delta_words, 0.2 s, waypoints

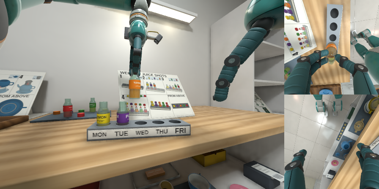R 188 -4 112, 0 100 0, -70 0 72, 126, tips 0 -75 146, 12 74 147, -12 74 147. L -23 -77 308, -7 100 0, 13 1 -99, 15, tips 0 16 145, 12 -16 147, -12 -16 146. Base. Head 46 0. Camera 126, 0 0 100, 100 0 0

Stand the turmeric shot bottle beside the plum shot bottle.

R right 0 L right 17 down 34 near 5 tipright 1 close 15t500485493i500513495m500511496 B500500500
